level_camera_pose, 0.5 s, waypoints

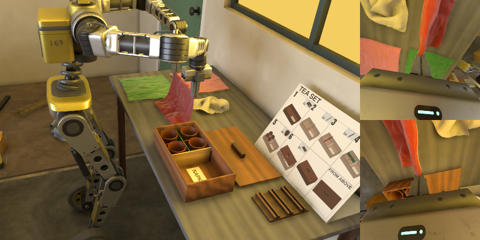R 102 646 1223, 0 100 0, 93 0 37, 2. L 21 646 1429, 0 100 0, -93 0 -36, 2. Base. Camera 803, 4 53 84, 100 -7 0
R525661556500600500593500537002 L505661607500600500407500464002 B500500500

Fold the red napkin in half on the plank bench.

R531670558500600500593500537000 L511670610500600501407500464000
